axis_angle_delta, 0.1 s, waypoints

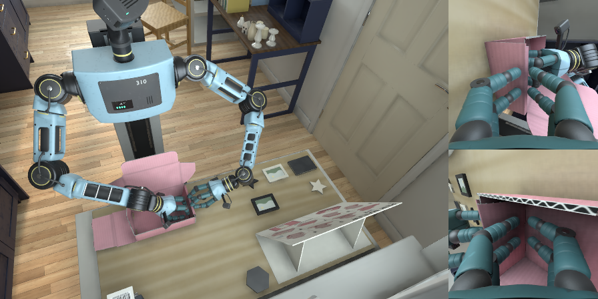R 428 82 40, 2 67 -75, -1 -75 -67, 11, tips 19 -13 131, 19 15 131, -19 15 131, -19 -12 130. L 423 124 82, -1 -93 -37, -1 -37 93, 10, tips 19 16 131, 19 -11 128, -19 -11 129, -19 15 130. Base. Camera 934 -27 1051, -57 29 -77, 36 93 8

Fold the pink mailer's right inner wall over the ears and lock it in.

right position: -0.1 0.9 0.0; rotation: 0.47 -0.01 0.88 0.3; gripper: 2.5; thumb: 0.0 -1.3 0.3; index: 0.0 0.0 0.0; middle: 0.0 0.0 0.0; ring: 0.0 -1.5 0.4
left position: 0.0 -0.5 -0.2; rotation: -0.09 0.71 -0.70 0.2; gripper: 2.6; thumb: 0.0 0.2 0.1; index: 0.0 -1.3 0.4; middle: 0.0 -1.2 0.3; ring: 0.0 0.3 0.1
base: 0.0 0.0 0.0
